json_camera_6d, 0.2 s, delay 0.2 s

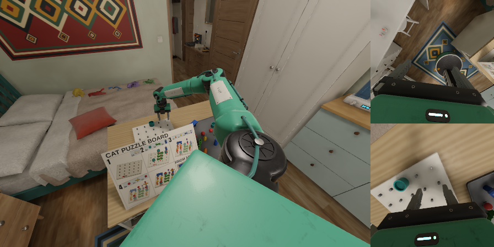R -161 -38 930, -1 72 69, 99 -8 11, 54. L -644 313 26, 0 73 68, 57 -56 60, 110. Base. Head -55 43. Camera 695, 0 -73 -68
{"right": {"position": [-0.161, -0.038, 0.930], "rotation": [-0.135, -0.685, 0.716, 0.991, -0.084, 0.107], "gripper": 0.054}, "left": {"position": [-0.644, 0.313, 0.026], "rotation": [-0.820, -0.391, 0.418, 0.572, -0.561, 0.598], "gripper": 0.110}, "base": [0.000, 0.000, 0.000], "head": [-0.961, 0.751]}

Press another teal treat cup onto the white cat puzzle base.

{"right": {"position": [-0.045, -0.041, 0.926], "rotation": [-0.084, -0.685, 0.723, 0.996, -0.046, 0.072], "gripper": 0.054}, "left": {"position": [-0.644, 0.313, 0.026], "rotation": [-0.820, -0.392, 0.417, 0.572, -0.561, 0.598], "gripper": 0.110}, "base": [0.000, 0.000, 0.000], "head": [-0.961, 0.751]}
